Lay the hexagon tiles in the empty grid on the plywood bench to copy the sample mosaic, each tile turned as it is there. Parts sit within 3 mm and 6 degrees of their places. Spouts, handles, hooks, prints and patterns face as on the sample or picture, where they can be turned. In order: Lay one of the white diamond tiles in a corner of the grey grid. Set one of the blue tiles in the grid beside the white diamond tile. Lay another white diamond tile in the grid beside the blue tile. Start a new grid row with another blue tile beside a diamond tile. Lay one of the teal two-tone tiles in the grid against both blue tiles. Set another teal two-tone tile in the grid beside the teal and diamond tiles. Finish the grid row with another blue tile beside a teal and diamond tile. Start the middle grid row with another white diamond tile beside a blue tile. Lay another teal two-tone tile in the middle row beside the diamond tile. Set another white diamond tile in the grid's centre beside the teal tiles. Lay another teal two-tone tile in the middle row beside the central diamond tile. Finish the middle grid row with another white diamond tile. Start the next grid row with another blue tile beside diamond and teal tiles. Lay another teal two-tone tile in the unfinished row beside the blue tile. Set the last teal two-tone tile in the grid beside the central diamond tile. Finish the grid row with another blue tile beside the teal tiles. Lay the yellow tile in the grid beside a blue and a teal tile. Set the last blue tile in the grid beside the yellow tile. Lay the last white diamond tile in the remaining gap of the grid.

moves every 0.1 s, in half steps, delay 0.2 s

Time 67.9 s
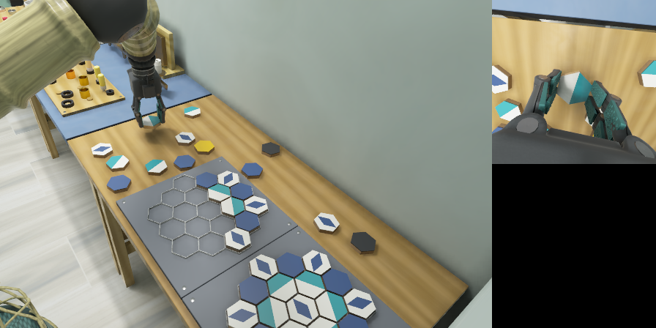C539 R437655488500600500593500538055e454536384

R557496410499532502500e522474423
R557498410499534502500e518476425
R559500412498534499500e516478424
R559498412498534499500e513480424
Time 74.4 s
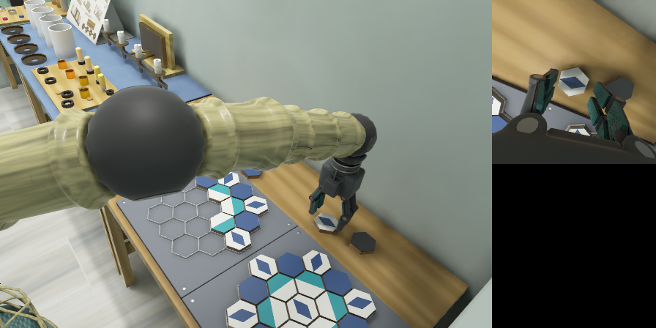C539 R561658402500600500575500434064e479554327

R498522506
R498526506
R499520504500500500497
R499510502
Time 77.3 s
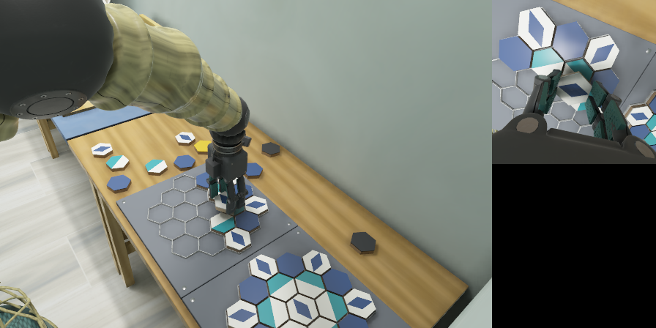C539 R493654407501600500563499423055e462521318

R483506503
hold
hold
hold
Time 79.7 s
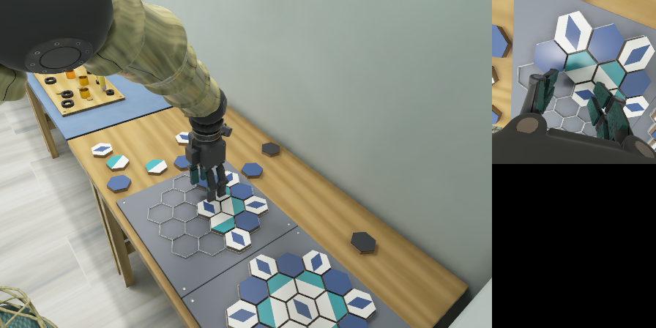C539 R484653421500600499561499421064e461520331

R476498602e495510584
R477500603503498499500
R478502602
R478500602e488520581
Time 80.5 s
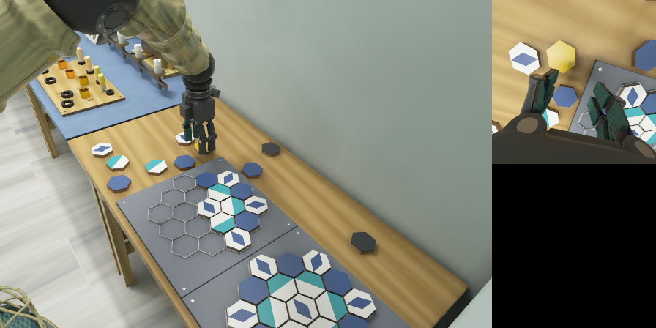C539 R475653466500600500562500422064e457527369

R478500602
R477502601e479540576
R478502599
R481502598500498500500
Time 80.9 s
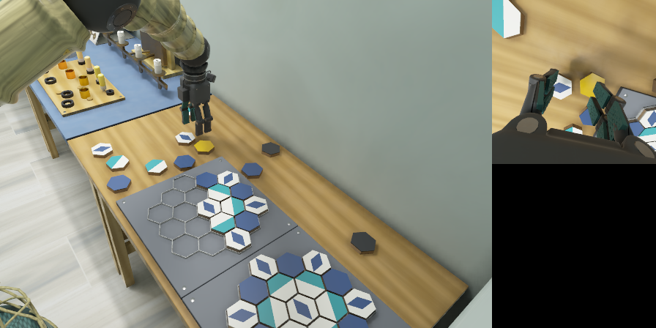C539 R470653489500600500562499422064e452535387

R478502602
R478506599
R481512587503500499500e472552566
R484516572e478552553
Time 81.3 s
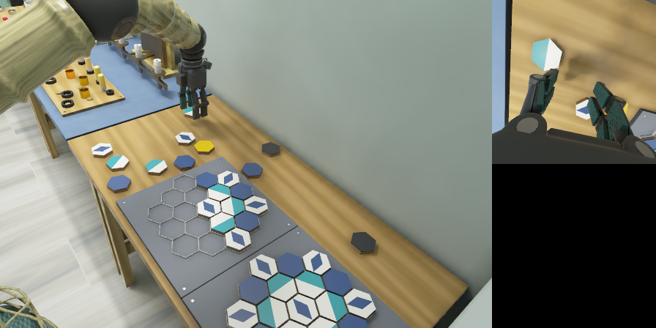C539 R466654511500600499563499422064e444545405

R490520549
R493518532
R499508516
R501504503
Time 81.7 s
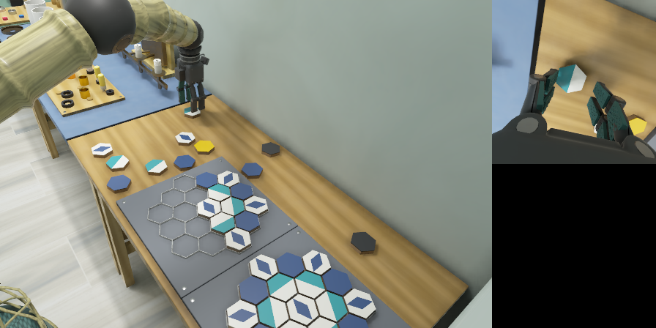C539 R463658524500600500563500422064e440555415

hold
hold
R501510503
R501522503
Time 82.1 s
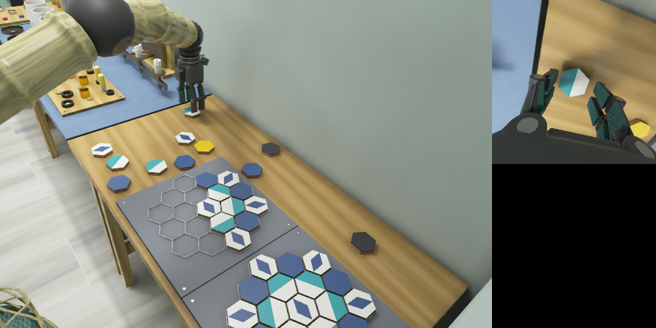C539 R463659524500600500563500422064e440555415

R500526500
R500520500500500500497
R500512500
R500506500
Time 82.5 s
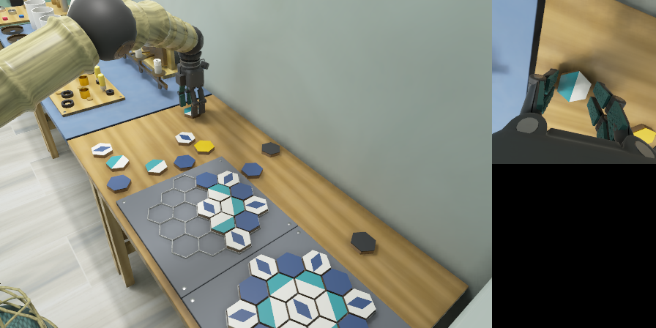C539 R463663524500600500563500422062e440558416

hold
R498502499500500500492
hold
R500500500
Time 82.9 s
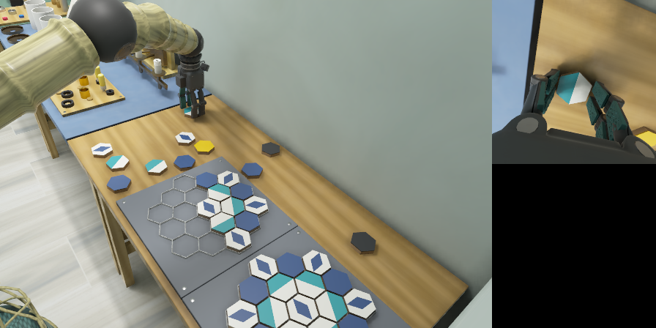C539 R463664524500600500563500422054e440559416

hold
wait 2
R499482497
R500464493
R503456478
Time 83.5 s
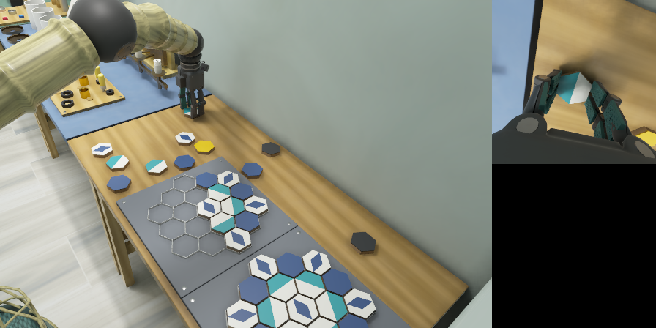C539 R463663524500600500563500422055e440558416

R507458459e520456460
R510470436e530448443
R512478419e531442434
R511486406e531442427
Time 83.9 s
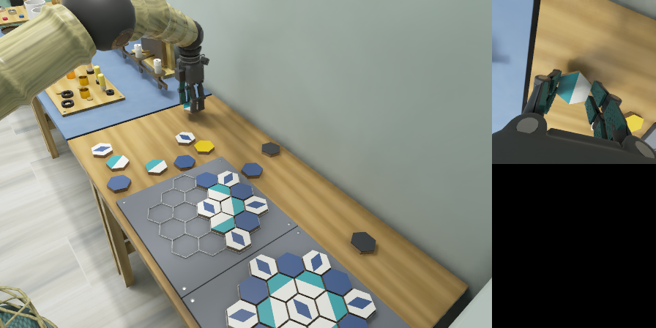C539 R465655515500600500563500422055e443548407

R512492401e531448424
R514496398e529454423
R516498399e526458423
R514498398e525462422
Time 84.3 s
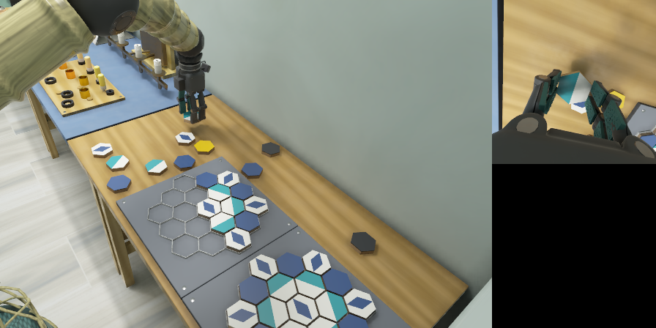C539 R467653494500600501563500422055e450536391

R514498398e522464423
R516498397497502501500e520466422
R514498398e517470422
R516498399e516472421
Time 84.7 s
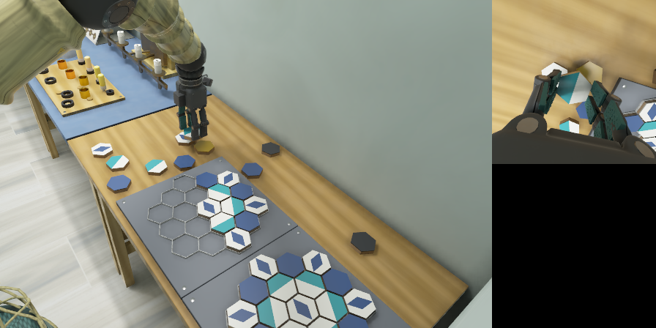C539 R470653471500600500562500422055e455527373

R515498401e511474420
R515498401e510476419
R514498398e509478416
R514498398e507480415
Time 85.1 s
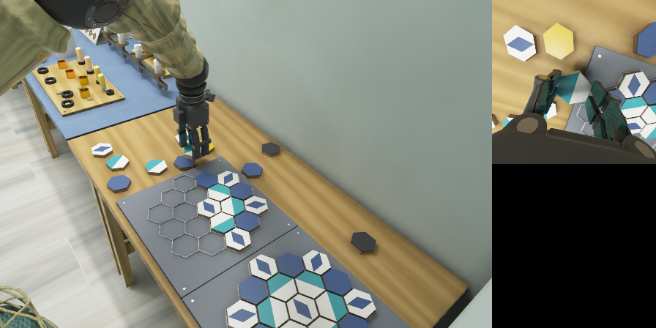C539 R473653449500600500562500422055e458521355

R515502401e505486419
R514506413e504490430
R511510428498502499500e503494443
R508512450
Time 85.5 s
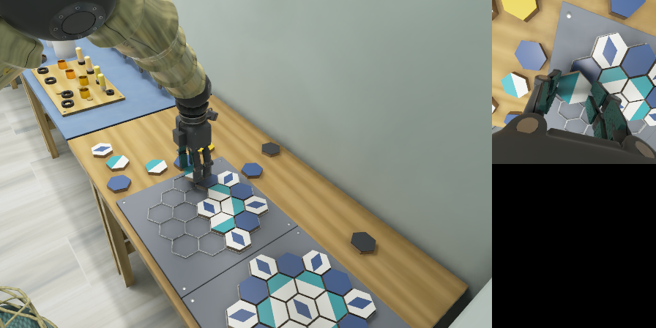C539 R476653427500600500562501422055e459518337

R504510469
R500504486
hold
hold
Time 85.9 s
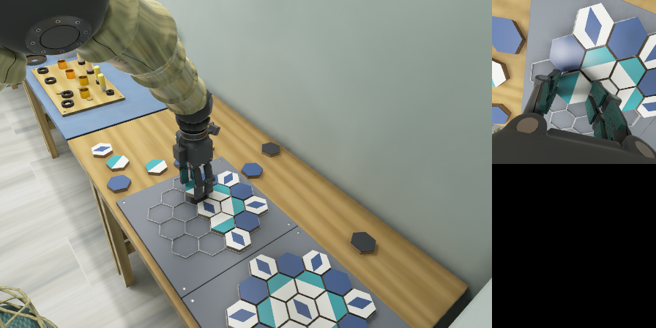C539 R478656419500600500561500421055e459518331

hold
R500510500
R500518500500498500500
R502520501
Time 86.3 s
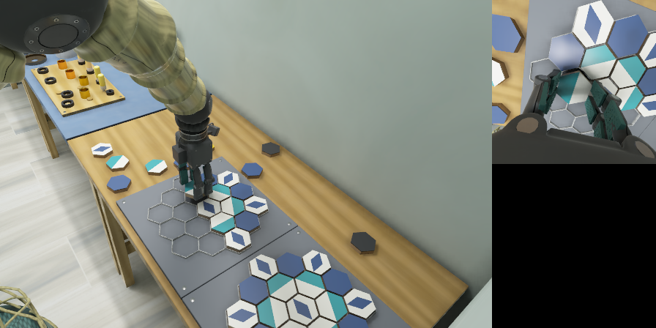C539 R477656419500600500561500421055e459518332

R502514501
R500510500
R498506499500500500509
hold
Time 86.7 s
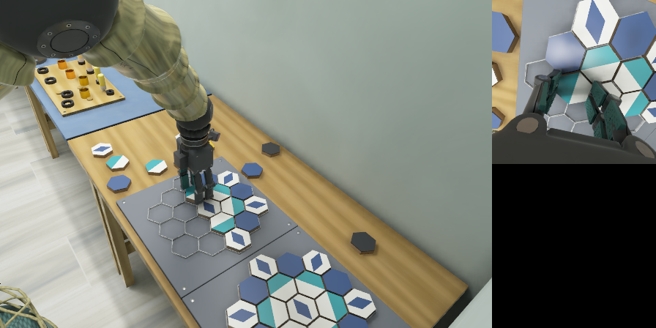C539 R478660419500600500562500422055e460520334

hold
hold
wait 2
R498486503
R497474508500502500500
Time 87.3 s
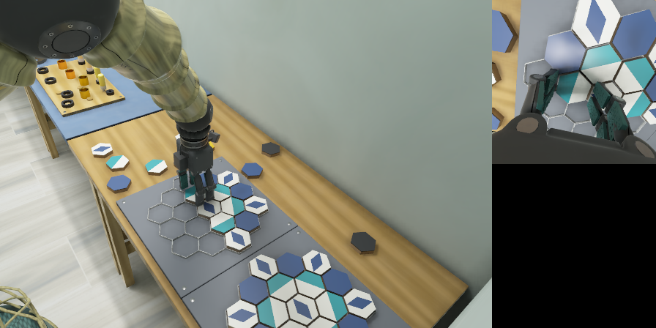C539 R478660419500600500562500422064e460520334

R494470520500510500500e490488508
R490474539500518500500e488488528
R485480560500522500500e485488553
R481488577500526500500e484492569
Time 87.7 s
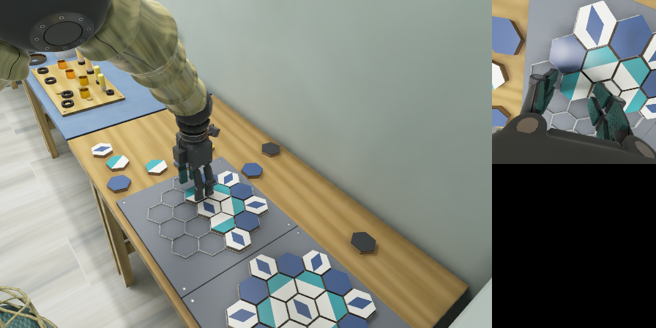C539 R477655422500600500558500418064e458517336

R477494586500526500500e482498580
R476496591500526500500e481502584
R477498593500526500500e478504585
R476500595501526498500e478510585
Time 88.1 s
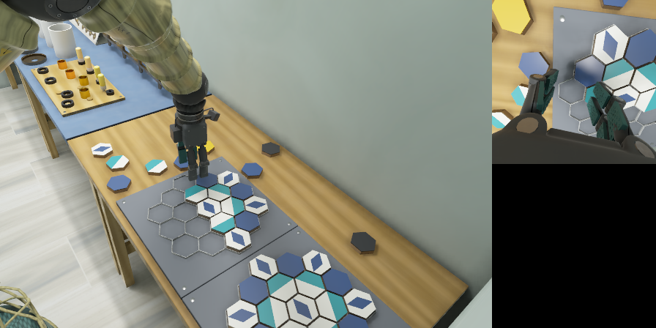C539 R473653439500600499541499409064e454516353

R477502593503526499500e476512581
R476502591502524501500e474514579
R476504591502524501500e474518579
R476508591503526499500e473522578
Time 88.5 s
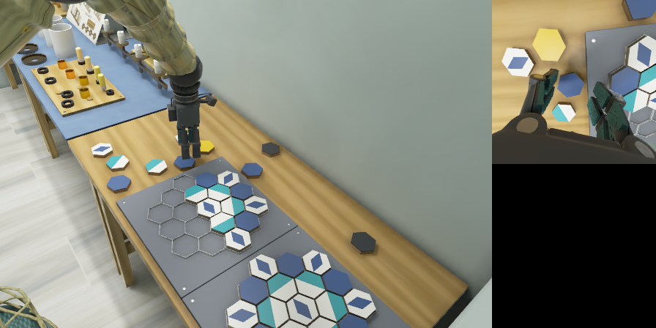C539 R468653460500600499522499402064e449519372

R479510583501526498500e473522571
R483516566500524500500
R490518546502520501500
R493520527503514499500
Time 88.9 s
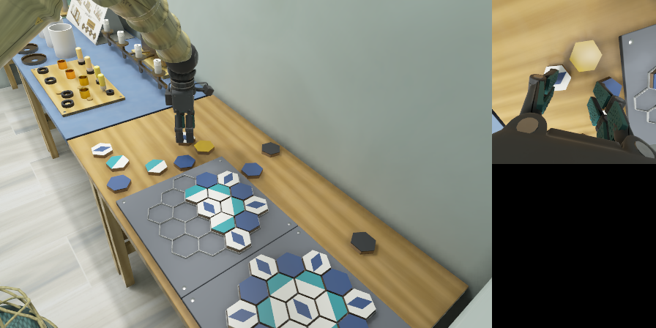C539 R463655479500600499502499400064e443524388

R496510512
R498502503
R500498500500500500500
R500500500
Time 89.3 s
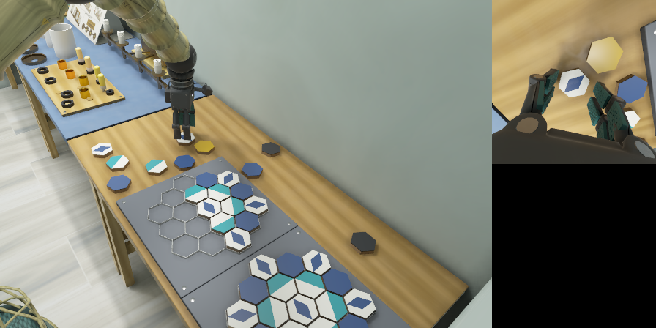C539 R462658484500600500494500400064e442526392

R498502499
R498512499
R501522498
R501526498
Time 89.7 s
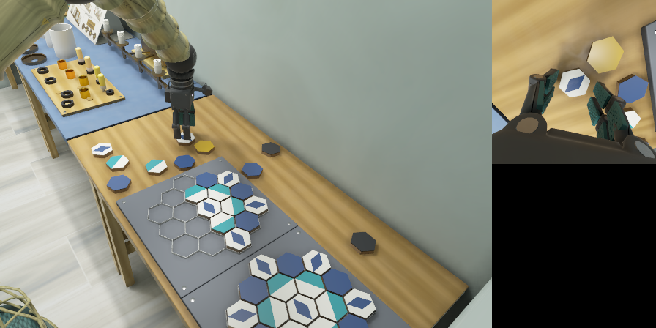C539 R462659484500600500494500400064e442527393

R500520500500500500497
R500510500
R500504500
R500502500
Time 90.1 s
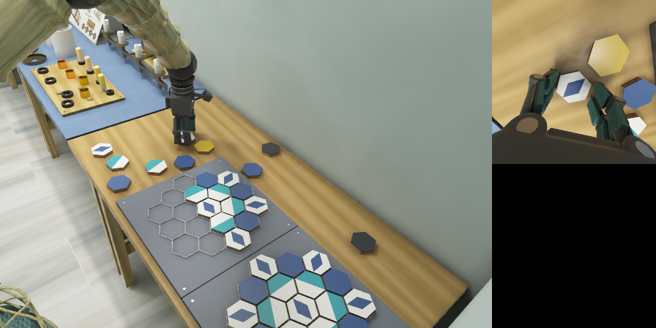C539 R462664484500600500494500400061e442529394

R500502500500500500492
hold
hold
hold
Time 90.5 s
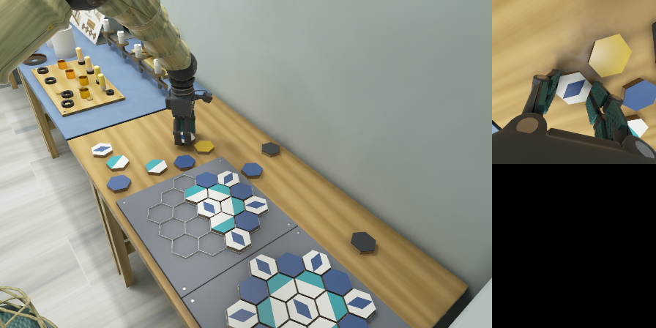C539 R462664484500600500494500400055e442529394

R499482497
R500464493
R501456477500506500500e500468468
R503462453500512500500e501462457
